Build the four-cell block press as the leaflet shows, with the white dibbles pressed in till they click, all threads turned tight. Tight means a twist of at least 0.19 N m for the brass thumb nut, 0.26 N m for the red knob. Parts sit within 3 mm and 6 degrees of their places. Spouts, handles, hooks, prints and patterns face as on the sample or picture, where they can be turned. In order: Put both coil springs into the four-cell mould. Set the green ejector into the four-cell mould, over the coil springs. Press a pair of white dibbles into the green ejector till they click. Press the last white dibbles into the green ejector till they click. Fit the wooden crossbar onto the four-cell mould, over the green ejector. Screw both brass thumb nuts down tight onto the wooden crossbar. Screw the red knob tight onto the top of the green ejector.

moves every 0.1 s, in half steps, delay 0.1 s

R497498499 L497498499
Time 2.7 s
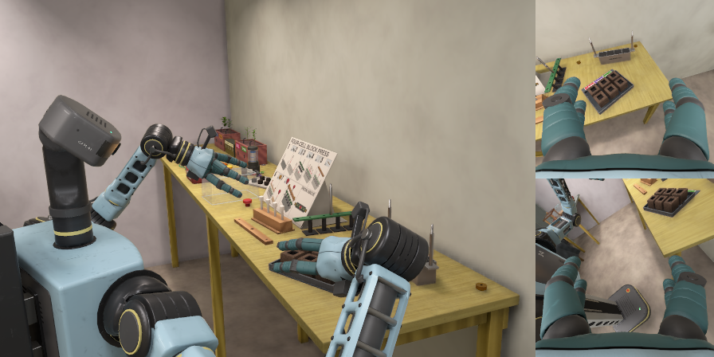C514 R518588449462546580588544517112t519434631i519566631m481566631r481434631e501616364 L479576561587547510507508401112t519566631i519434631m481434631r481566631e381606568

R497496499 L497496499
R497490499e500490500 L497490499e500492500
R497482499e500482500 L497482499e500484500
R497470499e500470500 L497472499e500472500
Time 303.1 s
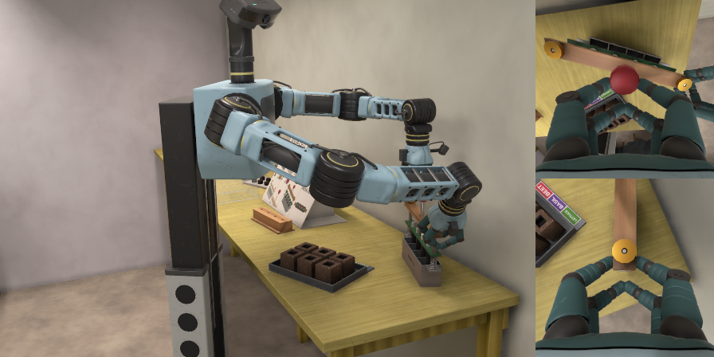C514 R602617552500582557600500501021t519481630i519518630m481505625r481495625e530561494 L596597588500600500522500402028t518522629i519477631m481495625r481504625e563544657

Ri502455465 L496498506500526500500t500470486m500524483r500476483
Ri503455465 L496498506500532500500t500472487i500545472m500522485r500478484
Ri503455465 L496498506500532500500t500470485i500547468m500525482r500475481
Ri503455465 L498500505500528500500
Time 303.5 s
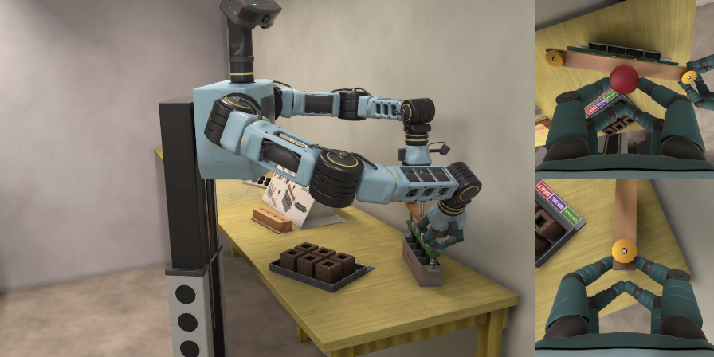C514 R601617552500582557600500501021t519481630i519518630m481505625r481495625e530561494 L596597589500600500508500400028t520522629i519477631m481495625r481504625e563544658

Ri503455465 L498500505500522500500
Ri503455465
Ri503455465
Ri503455466
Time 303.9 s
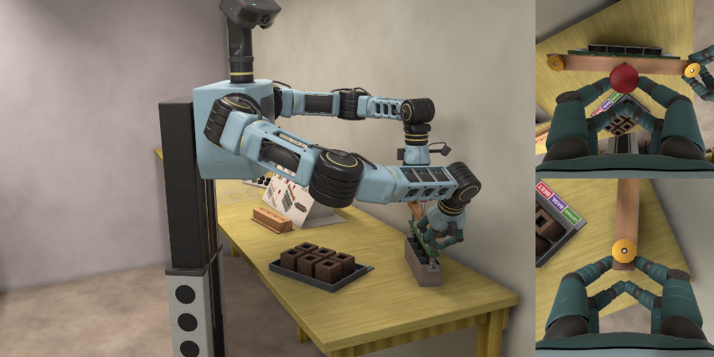C514 R601617552500582557600500501021t519481630i519518630m481505625r481495625e530561494 L596597589500600500498500400028t521522629i519477631m481495625r481504625e563544658

Ri503455466
Ri503455466
Ri503456466
Ri503456466
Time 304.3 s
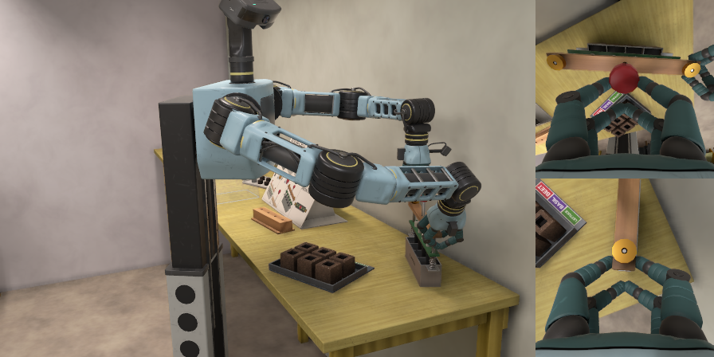C514 R601617552500582557600500501021t519481631i519518630m481505625r481495625e530561494 L596597589500600500498500400028t521522629i519477631m481495625r481504625e563544658

Rt499529486i502458470m500473480r500527480 Lt498473488i501543473m500523484r500477484
Rt500514495i502478490m500487492r500513492 L497498499498494501500t499487496i500522492m500511494r500489494
Rt500499500i500501500m500501500r500499500 L498498496498480501500t500501500i500499500m500499500r500501500
Rt500498500i500503500m500502500r500498500 L497500495498476501500t500502500i500497500m500498500r500502500
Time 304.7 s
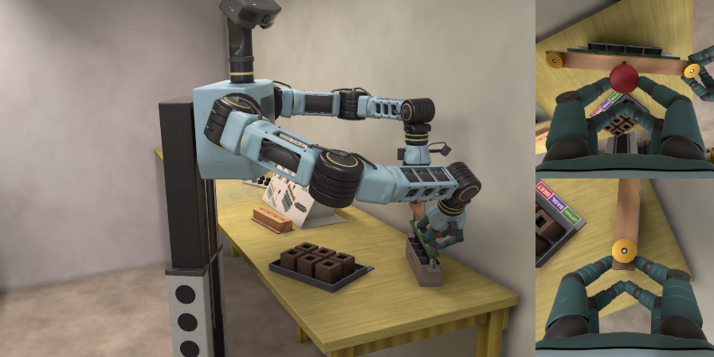C514 R601617552500582557600500501022t519480631i519518630m481505626r481495626e530561494 L596597589500600500501500400029t521522630i519477631m481494625r481505625e563544658

Rt500496500i500504500m500504500r500496500 L496500497t500504500i500496500m500496500r500504500
Rt500489500i500512501m500516503r500484503 Lt499513501i500488500m500481504r500520504
Rt500488500i500512501m500519504r500481504 L498498501t498514501m500478505r500523505
R496486502t500494500i500508501m500518504r500482504 L498486501t498507501i500493500m500479505r500521505
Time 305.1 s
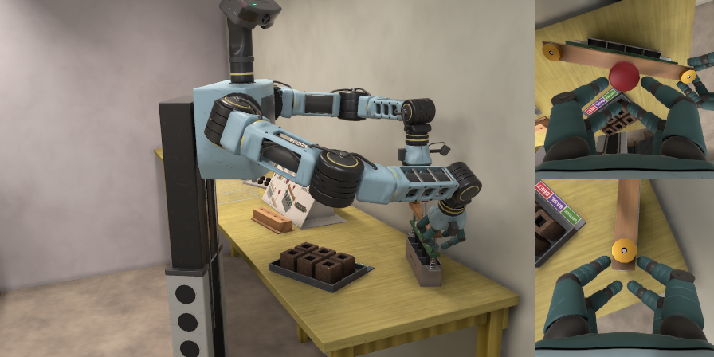C514 R602617552500582557600500501038t519472631i519526631m481514627r481486628e530561494 L596597588500600499510499401046t521531630i519469631m481484627r481516627e563544658

R496470502i500503500m500512502r500488502 L498470501i500498500m500487502r500514502
R496442502m500507501r500493501 L496444502m500492501r500508501
R496418500m500504501r500496501 L497420504501500497500
R492406493494500496500 L496412513500502496500
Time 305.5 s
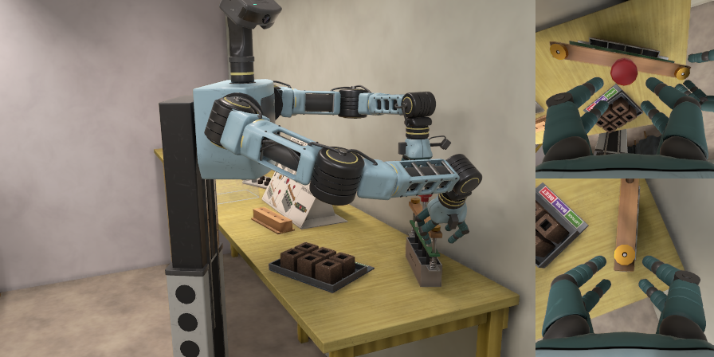C514 R602611552500582557600500501047t519468631i519531631m481529630r481471630e530559493 L596591588500600499510499401054t519535631i519464631m481467631r481533631e563542658

R483410484486502494500 L494414528497504490500r500502500
R469424466471506483500 L490430552494506483500m500499500
R456438448456508475500 L487446576492510475500
R443460432443510466500 L484466598490512467500
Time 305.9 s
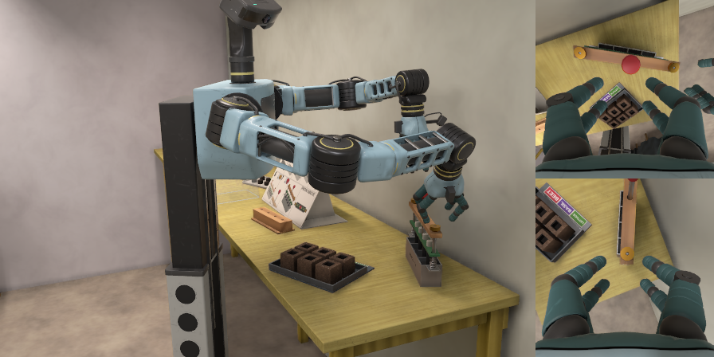C514 R599597548506588548600493499046t519468631i519531631m481531631r481469631e528552487 L596577594507600497507496400054t519535631i519464631m481466631r481535631e563536663

R434482421434512462500 L483486609491516464500
R435500425436512463500 L485502604494514465500
R444508434445510467500 L487510589494512470500
R464510455463506476500 L492510560496508479500
